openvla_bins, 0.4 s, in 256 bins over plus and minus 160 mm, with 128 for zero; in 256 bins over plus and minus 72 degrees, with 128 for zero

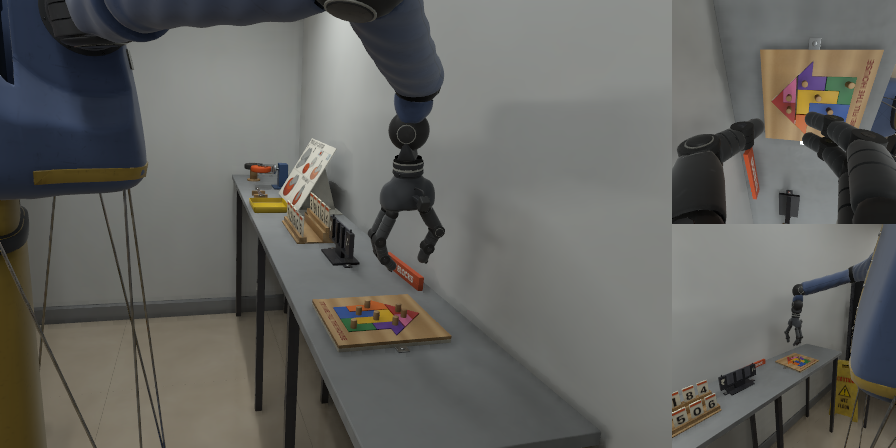R 146 67 1061, 3 93 38, -97 11 -20, 52, tips 0 -38 177, 15 37 178, -15 37 178. Base. Camera 1321, 5 -97 -25

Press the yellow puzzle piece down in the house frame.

done
